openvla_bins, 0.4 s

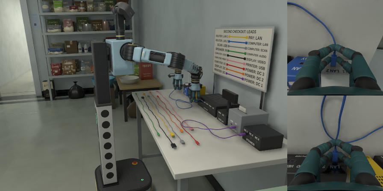R 364 38 1636, -2 96 27, -21 -27 94, 0, tips 19 -3 131, 19 7 132, -19 13 131, -19 -12 130. L 297 -65 1991, -2 96 28, -27 -27 92, 0, tips 18 5 130, 19 -4 131, -19 -16 129, -19 9 129. Base. Camera 560, -3 -96 -29

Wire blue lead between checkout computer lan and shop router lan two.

132 127 128 128 128 128 0 128 128 128 128 128 128 128 128 128 128 128 128 133 127 129 128 128 128 0 128 128 128 128 128 128 128 128 128 128 128 128 128 128 128
